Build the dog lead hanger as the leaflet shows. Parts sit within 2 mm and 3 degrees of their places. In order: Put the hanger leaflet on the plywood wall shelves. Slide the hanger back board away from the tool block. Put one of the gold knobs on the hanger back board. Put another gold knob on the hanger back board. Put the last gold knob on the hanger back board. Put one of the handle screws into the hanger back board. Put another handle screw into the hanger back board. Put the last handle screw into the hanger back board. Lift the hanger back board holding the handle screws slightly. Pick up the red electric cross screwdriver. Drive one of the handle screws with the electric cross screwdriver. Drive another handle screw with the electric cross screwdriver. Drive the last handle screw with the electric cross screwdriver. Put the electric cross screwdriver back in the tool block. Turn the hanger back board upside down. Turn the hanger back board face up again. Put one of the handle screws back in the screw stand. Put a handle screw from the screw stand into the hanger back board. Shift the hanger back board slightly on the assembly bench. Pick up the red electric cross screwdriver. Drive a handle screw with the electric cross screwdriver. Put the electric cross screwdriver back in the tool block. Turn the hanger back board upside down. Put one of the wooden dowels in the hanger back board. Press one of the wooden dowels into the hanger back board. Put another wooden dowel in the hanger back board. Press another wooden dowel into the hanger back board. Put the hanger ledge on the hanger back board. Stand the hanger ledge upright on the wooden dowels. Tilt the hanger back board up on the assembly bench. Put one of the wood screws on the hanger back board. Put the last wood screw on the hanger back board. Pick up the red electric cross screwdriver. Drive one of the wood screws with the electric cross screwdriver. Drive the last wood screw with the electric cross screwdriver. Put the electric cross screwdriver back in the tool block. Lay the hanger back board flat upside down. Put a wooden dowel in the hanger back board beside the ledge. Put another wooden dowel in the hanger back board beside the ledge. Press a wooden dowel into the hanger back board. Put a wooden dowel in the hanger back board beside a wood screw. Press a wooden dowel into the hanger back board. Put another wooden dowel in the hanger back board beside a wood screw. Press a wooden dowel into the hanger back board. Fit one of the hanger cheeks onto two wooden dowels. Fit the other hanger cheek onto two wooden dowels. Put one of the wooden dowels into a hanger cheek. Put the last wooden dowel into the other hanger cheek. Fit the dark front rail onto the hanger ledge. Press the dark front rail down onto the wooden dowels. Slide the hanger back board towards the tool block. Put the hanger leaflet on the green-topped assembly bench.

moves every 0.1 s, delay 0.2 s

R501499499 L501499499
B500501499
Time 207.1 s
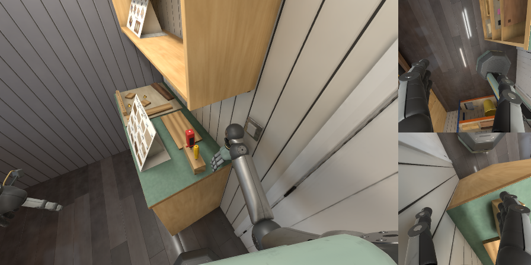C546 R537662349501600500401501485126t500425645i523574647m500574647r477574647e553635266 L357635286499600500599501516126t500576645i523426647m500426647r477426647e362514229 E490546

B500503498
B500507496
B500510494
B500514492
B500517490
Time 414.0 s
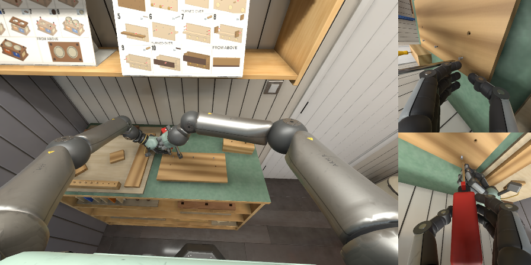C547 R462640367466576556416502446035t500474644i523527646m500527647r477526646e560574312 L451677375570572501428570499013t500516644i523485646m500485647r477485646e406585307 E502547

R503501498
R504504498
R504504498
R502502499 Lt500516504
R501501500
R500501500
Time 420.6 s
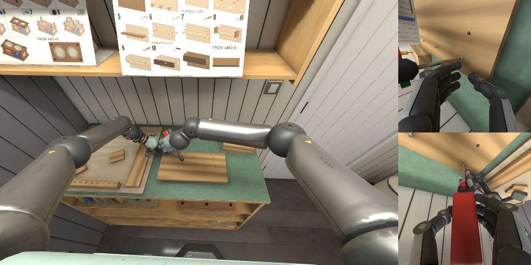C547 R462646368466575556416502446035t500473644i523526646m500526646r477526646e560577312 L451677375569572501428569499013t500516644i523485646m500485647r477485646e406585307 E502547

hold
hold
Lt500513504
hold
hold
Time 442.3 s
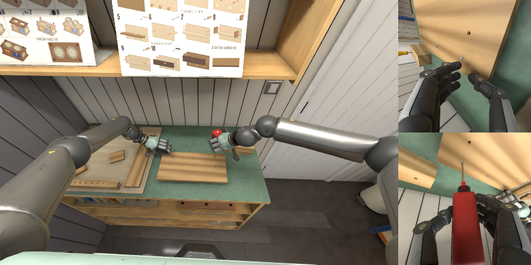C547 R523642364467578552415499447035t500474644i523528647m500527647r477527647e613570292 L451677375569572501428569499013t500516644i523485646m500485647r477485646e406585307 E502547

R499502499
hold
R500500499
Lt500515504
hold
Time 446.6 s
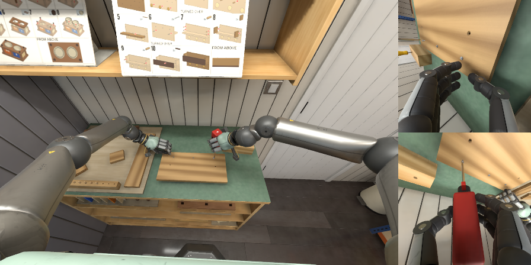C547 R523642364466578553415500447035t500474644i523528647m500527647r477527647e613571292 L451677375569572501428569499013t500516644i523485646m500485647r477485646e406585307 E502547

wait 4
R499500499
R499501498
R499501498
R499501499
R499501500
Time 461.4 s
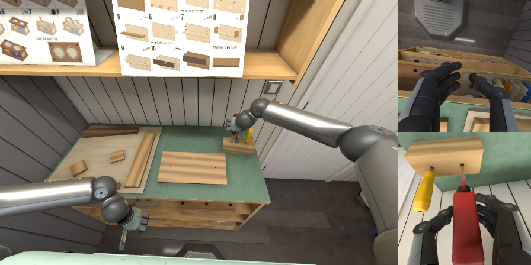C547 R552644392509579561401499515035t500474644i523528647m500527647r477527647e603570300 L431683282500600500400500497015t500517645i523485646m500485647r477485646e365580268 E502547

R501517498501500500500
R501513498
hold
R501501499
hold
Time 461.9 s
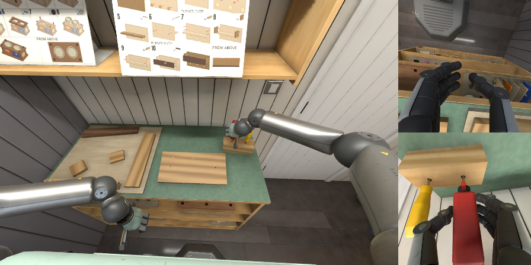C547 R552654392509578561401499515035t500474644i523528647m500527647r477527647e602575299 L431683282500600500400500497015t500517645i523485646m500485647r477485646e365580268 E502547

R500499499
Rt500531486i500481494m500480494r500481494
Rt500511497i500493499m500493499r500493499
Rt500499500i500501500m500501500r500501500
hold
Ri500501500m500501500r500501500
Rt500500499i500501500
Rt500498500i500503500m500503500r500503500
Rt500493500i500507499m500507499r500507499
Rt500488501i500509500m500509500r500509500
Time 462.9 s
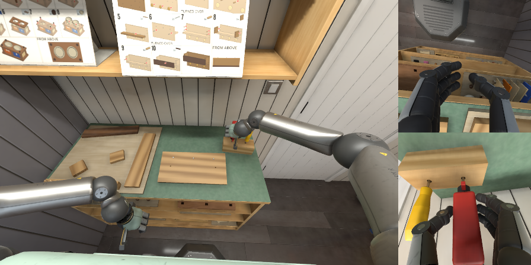C547 R553655392509578562401499515040t500472644i523530647m500529647r477529647e602575299 L432683282500600500400500497015t500517645i523485646m500485647r477485646e365581268 E502547

Rt500487501i500509500m500510500r500510500
hold
Rt500495500m500503500
hold
hold
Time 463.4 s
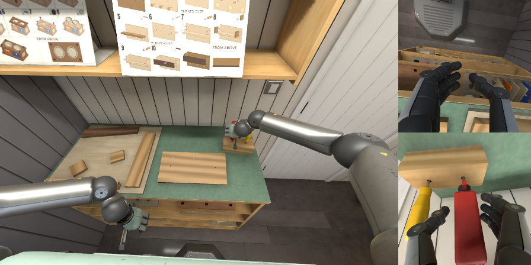C547 R553655392509578562401499515060t500461645i523539647m500539647r477539647e602575299 L432683282500600500400500497015t500517645i523485646m500485647r477485646e365580268 E502547

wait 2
R501498498
R500492493
R499484487
R498478482e508490498
R498477481
R499480485
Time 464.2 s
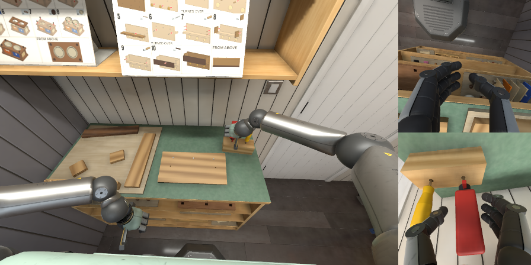C547 R552653390509578562401499515065t500458645i523541647m500541647r477541647e604574298 L432683281500600500400500497015t500517645i523485646m500485647r477485646e365580268 E502547

R499486489
R500493494
hold
R501499499
hold
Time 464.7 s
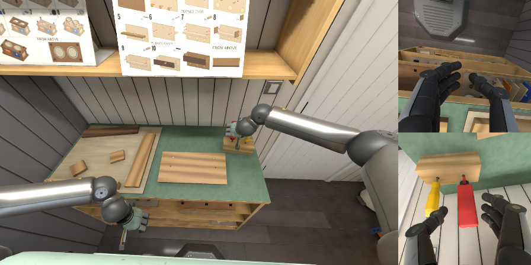C547 R551643383509578562401499515065t500458645i523541647m500541647r477541647e607571297 L432684282500600500400500497015t500517645i523485646m500485647r477485646e365581268 E502547

R500499498499500501500t500498500i500502500m500502500r500501500 L501499500t500502500i500498500m500498500r500498500
R497502496497499503500t500495500i500505500m500505500r500505500 L502497509500501498500t500505500i500494500m500495500r500495500
R494504494494497505500t500491500i500508500m500509500r500508500 L504494521500501496500t500508500i500491500m500491500r500491500
R492507492491495508500i500508500r500508500 L506491534500501495500t500511500i500489500m500489500r500489500
R490509490489495511500 L508489542500501494500t500512500i500488500m500488500r500488500
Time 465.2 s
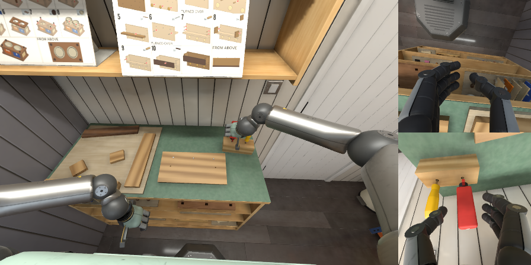C547 R550644382506580559401497514071t500455645i523544647m500543647r477544647e607571297 L432683285502600500400502498020t500520645i523482646m500482647r477482646e365580269 E502547

R489511489488494512500 L509487548499501492500t500513500i500488500m500488500r500488500
R489510489487494512500 L509486550499501491500t500513500i500488500m500488500r500488500
R489509489487494513500 L510486552500501491500t500513500i500488500m500488500r500488500
R489508489487494512500 L509487550500501491500t500513500i500488500m500488500r500488500e509496518
R490510489487494512500 L509486551500501490500t500513500i500488500m500488500r500488500
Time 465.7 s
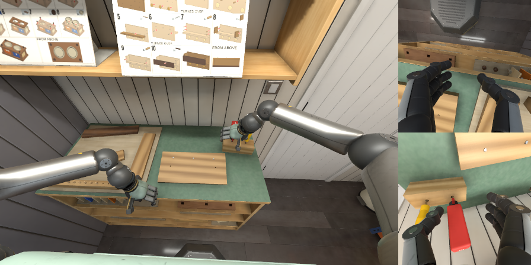C547 R544650377483590540403479507083t500449645i523550647m500549647r477550647e608572296 L437677309516599498401516500053t500536645i523465647m500465647r477465647e367578274 E502547

R489510489487494512500 L509486551501501490500t500510500i500490500m500490500r500490500
R488511489487494512500 L510486551501501490500i500494500r500494500
R487512489487494512500 L509486551500501491500
R489519489488495510500 L509487550500501492500
R492523491491496508500 L510487550501501492500
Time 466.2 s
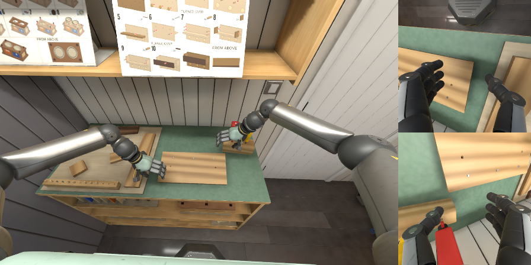C547 R537656371459590515409458504083t500449645i523550647m500549647r477550647e604575297 L442670337533594498406533502082t500550645i523451647m500451647r477451647e373577284 E502547

R495523494495497504500 L510486551501501492500
R499518497498499502500 L509488548500500493500
R500510497 L508497541501500494500
L506508529501500495500
L503513517
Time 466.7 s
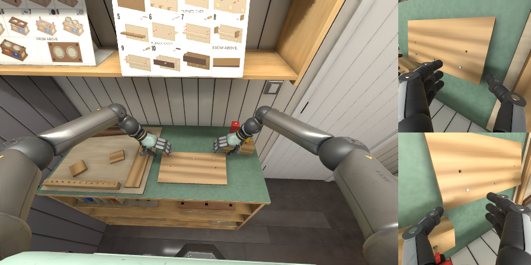C547 R533666368450586502414450504083t500449645i523550647m500549647r477550647e596581300 L447664362546589497411546503083t500551645i523450647m500450647r477451647e388577299 E502547

L501513506
L500509500
hold
L500499498500500500500
hold
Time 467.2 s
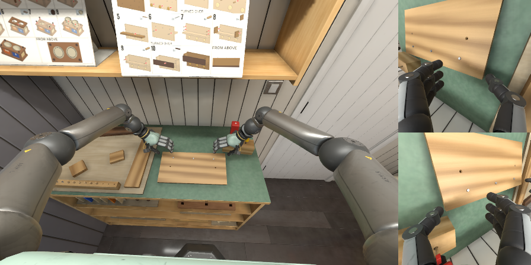C547 R533667367450586502414449504083t500449645i523550647m500549647r477550647e596581300 L448670371550587498413550504083t500551645i523450647m500450647r477451647e398579305 E502547

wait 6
L501499498
hold
L501498498
hold
hold
hold
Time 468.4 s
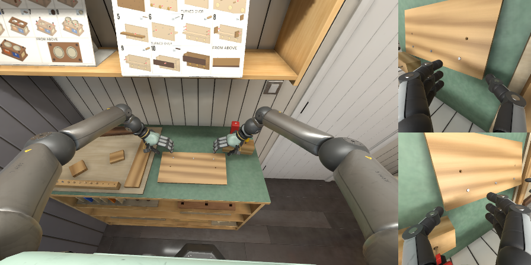C547 R533667368450586502414450504083t500449645i523550647m500549647r477550647e596581300 L448669371550587497413550504083t500551645i523450647m500450647r477451647e398579305 E502547

R500508500 L501507499
R500517500500499499500 L502515499
R500519500 L503515499
R500514500 L503509499
R497508499 L506503498
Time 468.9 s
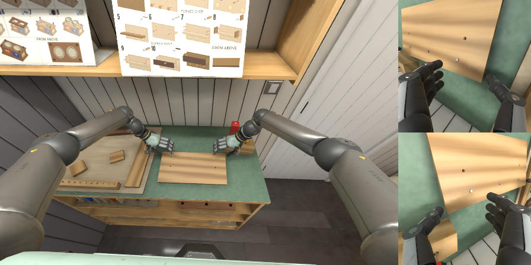C547 R533672368450587502413450504083t500449645i523550647m500549647r477550647e593582301 L449674372550587497413550504083t500551645i523450647m500450647r477451647e400580306 E502547

R493502498 L509500497
R488499498 L512498497
R485498499 L515498498
R484498499 L518499498500500499500
R483499499t500505501 L518499498
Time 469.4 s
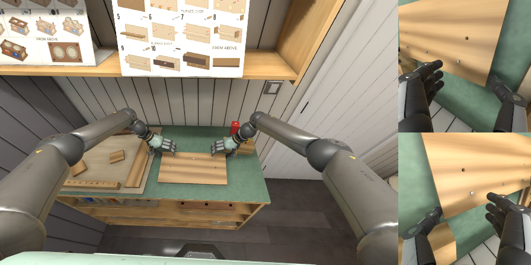C547 R531675368451587502413451504085t500447645i523550647m500549647r477550647e590584302 L452675372549587498413549504086t500554645i523450647m500450647r477451647e402582306 E502547

R485500499t500510502 L516500497t500489501
Rt500515503 Lt500484502
Rt500520503 Lt500479503
Rt500523503 Lt500477503
Rt500526503 Lt500474503
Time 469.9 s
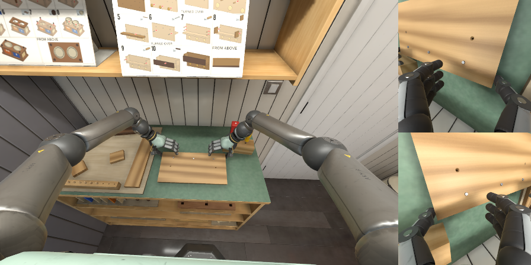C547 R527675369453588502412453504097t500435643i523550647m500549647r477550647e587584303 L455675372547588498412547503098t500565642i523450647m500450647r477451647e403582307 E502547

Rt500528503 Lt500472503
Rt500530503 Lt500470502
Rt500531502 Lt500469502
Rt500532501 Lt500467501
Rt500533500 Lt500466501
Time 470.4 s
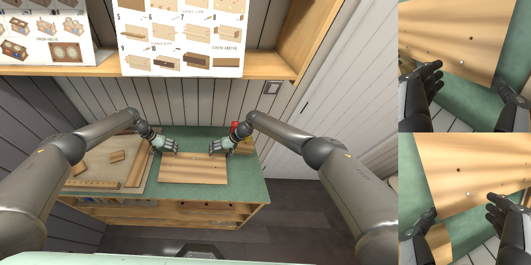C547 R528675369454589502412454505094t500438644i523550647m500549647r477550647e587584303 L454675372547588498412547503094t500562643i523450647m500450647r477451647e403582307 E502547

R487499498t500534500 Lt500465500
R486499498501499505500t500535499 Lt500464499
Rt500536499 Lt500464499
Rt500537498 Lt500463498
Rt500538498 Lt500462498
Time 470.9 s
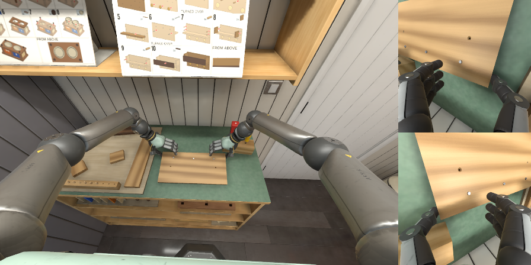C547 R529675369454589502411454505091t500441644i523550647m500549647r477550647e587584303 L453675372546589498411546502091t500559644i523450647m500450647r477451647e403582307 E502547

Lt500462497
hold
Rt500537497
Lt500463496
Rt500538497 Lt500463496
Rt500537497 Lt500462496
Rt500537496
Rt500538496
R483492498 L519492498
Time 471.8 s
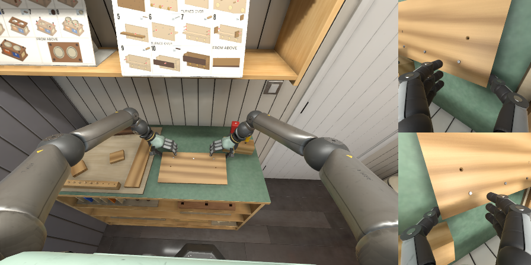C547 R529676369455589502411455505088t500444644i523550647m500549647r477550647e588584303 L453676371546589498411546502087t500555644i523450647m500450647r477451647e403582306 E502547

R483480500 L519480500e503493505
R482469502e500488505 L519468503e501487505
R482461503 L518461504e501485506
R483459505 L518459504t500462496
R483459508 L518459507
R483461508t500538496 L519461509t500463496
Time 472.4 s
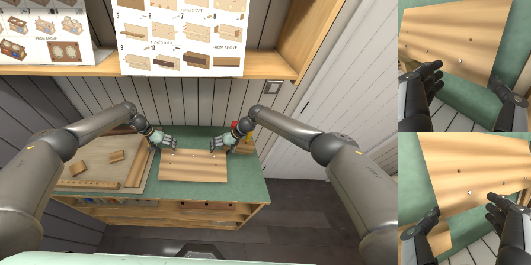C547 R529668370454589502411454505087t500444644i523550647m500549647r477550647e591579303 L453668372546589498411546502088t500555644i523450647m500450647r477451647e400577306 E502547

R483461508t500538496 L519461508
R482466498 L518467498
R481477480 L517477480501502495500
R481487465 L516487465
R482492459 L516492459
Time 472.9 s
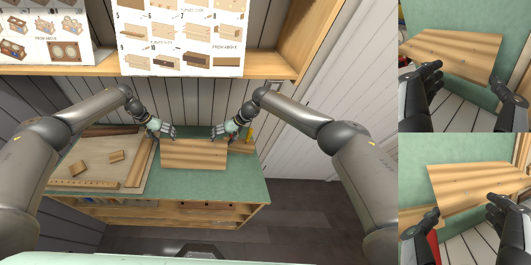C547 R529648373454589503411454505088t500444644i523550647m500549647r477550647e592570304 L453649376546589498411546502088t500556644i523450647m500450647r477451647e398568307 E502547

R482497459 L516496459500502495500
R482503462 L516501462
R482507464t500537496 L516506465t500463497
R482511463 L515510464
R481516463e513514484 L516515464
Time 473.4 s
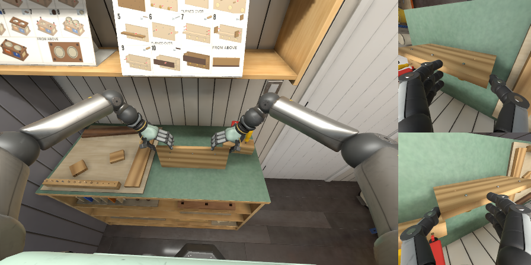C547 R529645358455589503411455504087t500445644i523550647m500549647r477550647e606574297 L453646361546589499411546503088t500556644i523450647m500450647r477451647e383571297 E502547

R481519465t500535497e511516484 L516519465500502494500t500464497
R481521467501499507500t500534497 L516522468501502493500t500465497
R481524470503499507500 L516525471503502493500
R482525474507498507500t500533498 L516525474507502493500t500465498e487510477
R482523476511498507500t500533498 L516524475510503492500t500465498e485507474
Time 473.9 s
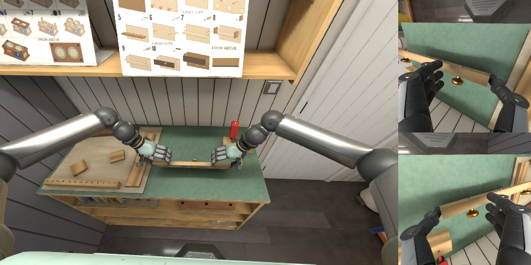C547 R528652341456590503410456505085t500446644i523550647m500549647r477550647e614579289 L452652343545590499411545503087t500555644i523450647m500450647r477451647e374575287 E502547

R483520475514498507500 L516521475514503493500t500465498
R484520474517498506500 L516520474517502493500
R484520476519498506500 L517521476519502493500
R484523478519498506500t500535498 L517523478519502494500
R484526481518498505500 L517526481518502494500
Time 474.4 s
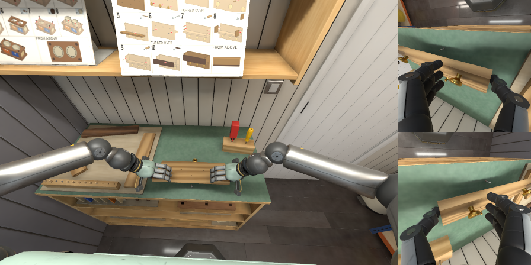C547 R527667326456587521410456494088t500444644i523550647m500549647r477550647e622587274 L451667328547587517412545513090t500558644i523450647m500450647r477451647e365577270 E502547

R484527485514498505500 L517526485515502494500
R485525488510498505500e494519486 L516524488511503494500t500462497
R485521490506497505500 L517522489505503494500
R493512498504498504500 L510514496502502495500
R511506498t500502501 L493506499
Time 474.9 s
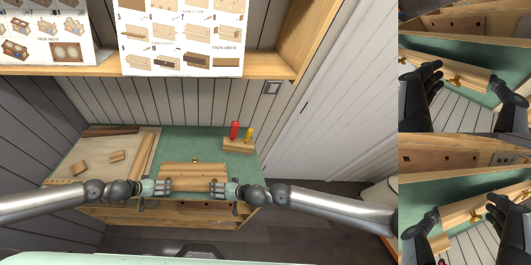C547 R525682319455578544411459482084t500450645i523550647m500551647r477550647e625597260 L451681322548578540412540527087t500554645i523450647m500450647r477450647e362583260 E502547

R521501498t500481502 L481501499t500513502
R522499497t500476502 L480499498t500525503
R516499497t500480500 L485499498t500526503
R508499499 L492499500t500517500
Rt500491500
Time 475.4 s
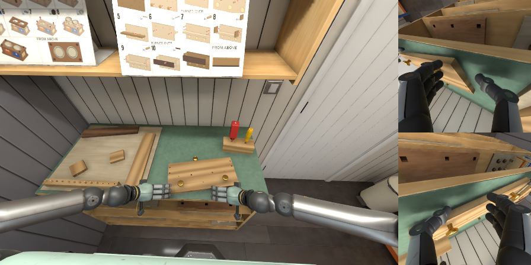C547 R529685318452575545412457479072t500460646i523550647m500550647r477550647e627596256 L448685321552575541415543529067t500535645i523450647m500450647r477450647e362583258 E502547

Rt500492500 Lt500507500
Rt500492500 Lt500506500
R501496499t500491499 L500495499t500507500
R501485499t500491499 L500484499
R502474501t500495499 L503474499t500503500
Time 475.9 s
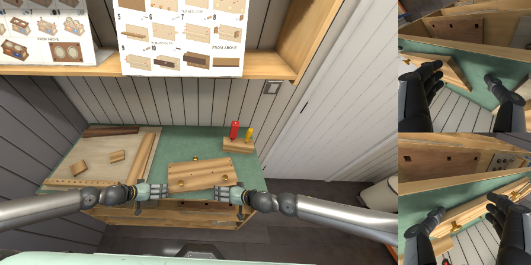C547 R531684318452575546412457479081t500452645i523550647m500550647r477550647e628595256 L446684321552575541415543529080t500548645i523450647m500450647r477450647e361582258 E502547

R507470504500498500500t500501500 L507470497501498500500t500499500
R516473509500495500500t500503501 L517473495501495500500
R528480516500492500500 L530479493500492500500
R534488520500491500500t500502500 L536487492500490500500
R533498519500491501500 L533498493500491500500e511521512
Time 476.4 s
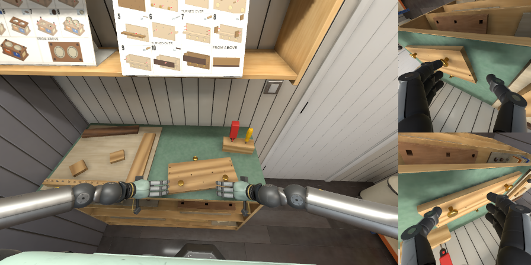C547 R534674319451575544413457477087t500445645i523550647m500550647r477550647e632587255 L448674321551575542414543527085t500553645i523450647m500450647r477450647e359577256 E502547

R524507514500494501500t500501500 L523508494500494500500
R511514506500497500500 L510514497
R501514500 L502514497
R498507498 L498507498
hold
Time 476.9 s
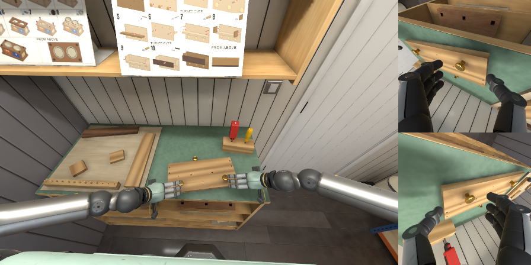C547 R548672328445575537417457465085t500448645i523550647m500550647r477550647e634582254 L463672317545575549411543515084t500552645i523450647m500450647r477450647e363586260 E502547

hold
hold
hold
R500499499
hold
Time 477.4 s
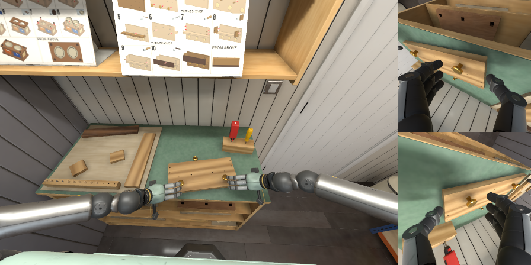C547 R548675328445575537417457465084t500448645i523550647m500550647r477550647e634583255 L463675317545575549411543515084t500552645i523450647m500450647r477450647e364587260 E502547

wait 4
L500500500
R499500500
hold
hold
R500499499
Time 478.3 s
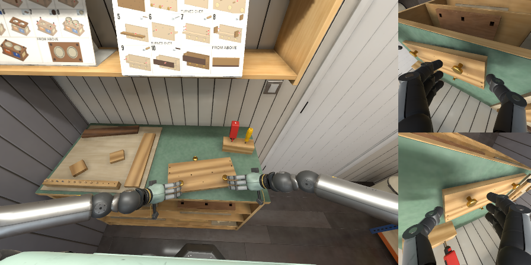C547 R548675328445575537417457465084t500448645i523550647m500550647r477550647e634583255 L463675318545575549411543515084t500552645i523450647m500450647r477450647e364587260 E502547

R500500499 L500500499
R500507498 L501507499
R499514498500501500500 L502515498
R498514498e496506504 L502516498
R498510498e496504505 L502512499
R495504498 L505506499
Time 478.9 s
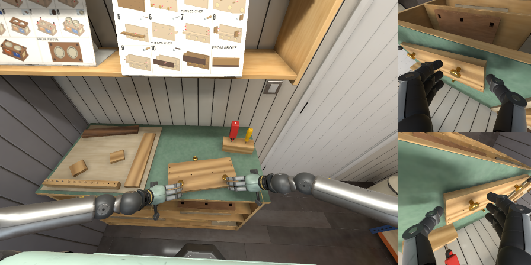C547 R548679328446575537417457466084t500448645i523550647m500550647r477550647e633585255 L464679318545575549411543515084t500552645i523450647m500450647r477450647e365589260 E502547

R491501498 L508502499
R488500498 L512499500
R487499497 L513499501
R484499497t500502500 L516498501
R483499496t500506501 L518498501t500493501
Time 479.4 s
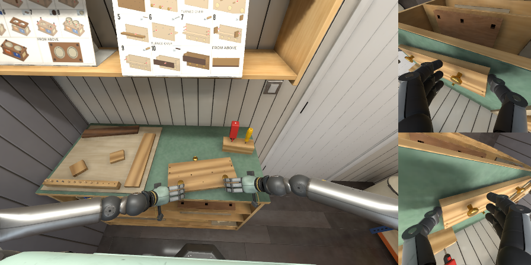C547 R544681327446575538416457466088t500445645i523550647m500550647r477550647e632587257 L467682318544575549411543514088t500556645i523450647m500450647r477450647e368593261 E502547

R486499497t500511501 L515499501t500488502
R489500497t500516502 L511499500500502497500t500482502
Rt500520502 Lt500477503
Rt500522503 L509499499t500474503
Rt500525502 Lt500471503
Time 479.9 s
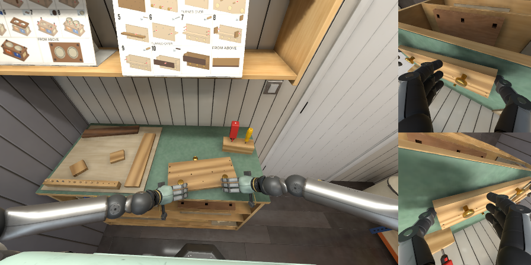C547 R542681327448576539415459467097t500435643i523550647m500550647r477550647e631588258 L470682319542576549410540514099t500567642i523450647m500450647r477450647e370596263 E502547

Rt500527502 L510499499t500469502
Rt500529502 Lt500467502
R490497497t500531502 L511497500t500465501
R489489499496498504500t500532501 L511488502497502495500t500463501
R488481502492497503500t500533500 L512479505493502494500t500462500
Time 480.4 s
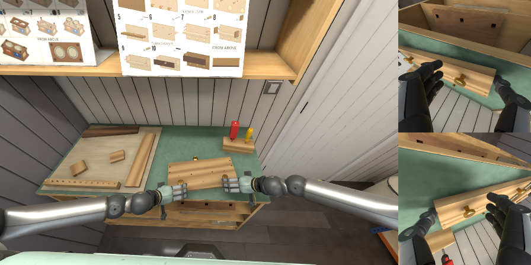C547 R542681328449577539414460467095t500438643i523550647m500550647r477550647e631588258 L469682319541577549409540513096t500564643i523450647m500450647r477450647e370596263 E502547

R486474506489497503500t500535500 L511471509491502494500t500461499
R485472508488497503500t500537499 L511469511489503494500t500460498
R484472509488497502500t500538499 L510470512489503494500t500459498
R484473510488497502500t500540498 L510470513489502495500t500459497
R484474511489498503500t500541498 L511471514489502495500
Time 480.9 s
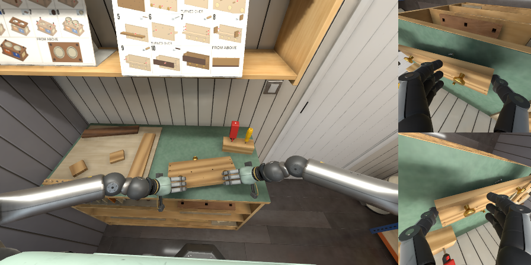C547 R543671331450583527414456474093t500439644i523550647m500550647r477550647e630584263 L469673322543582537410544506092t500560644i523450647m500450647r477450647e369590268 E502547

R484477510490498503500 L512474514491502495500
R484481508492497504500 L512478512493502495500
R484485505494497504500t500539497 L513482508495502495500
R484491500
L514492501
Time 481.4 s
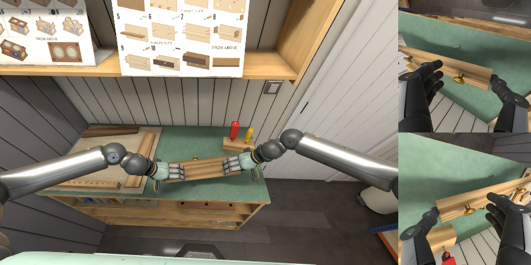C547 R542661337452587512413454483091t500441644i523550647m500550647r477550647e625580275 L467663328544587522411546498090t500558644i523450647m500450647r477450647e371584276 E502547

Lt500461496
R485496496t500539497 Lt500460496
hold
Rt500540496 L514494500
hold
hold
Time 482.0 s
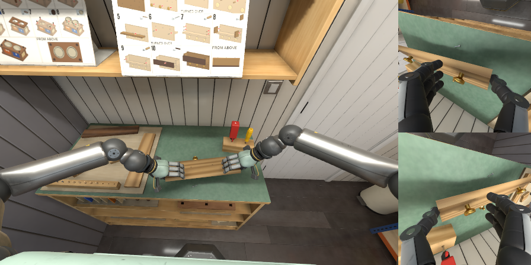C547 R542660338453587510412455483090t500442644i523550647m500550647r477550647e624579277 L467661329544587520411546497090t500557644i523450647m500450647r477450647e372583278 E502547

R484497495500501505500 L514494505501504495500t500460495
R484497495500504505500 L514494509501506495500
R484497494500505505500 L514494512502507495500
R484497494500506505500t500540496 L515494511502507495500t500460495e508500511
R483496495500505505500t500540495 L516494511501507495500
R483495495500504505500 L515494511501507495500
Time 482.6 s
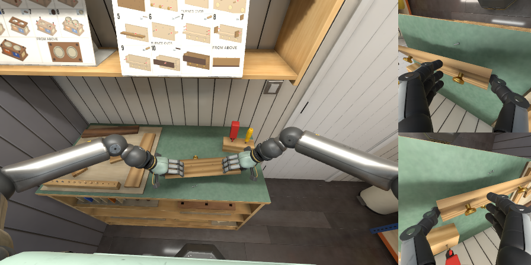C547 R542660337454588514411455491090t500443644i523550647m500550647r477550647e625579275 L466661333545587518411546503089t500557644i523450647m500450647r477450647e373583280 E502547

R483492496499502506500 L516494510501507495500
R482490497498500506500e496499507 L516493509501507494500
R479486498496499505500 L515490505499506494500
R475483498494499505500 L513487501496503495500
R473483498493499506500 L509482498493502495500
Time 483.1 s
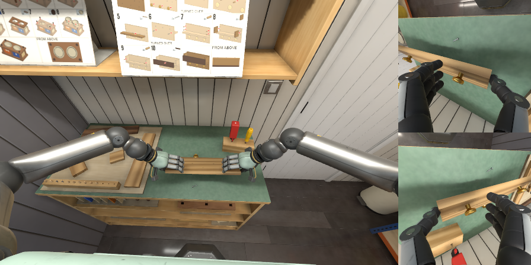C547 R541659336455588515411454499089t500443644i523550647m500550647r477550647e625579275 L466661338547587513412546510088t500556644i523450647m500450647r477450647e375581284 E502547

R473484497494498506500 L506479495491502495500t500461496
R474485496495498506500 L505481494491502495500t500461496
R476488496496498505500 L506486495493502495500
R479492497 L509490496
Lt500462496
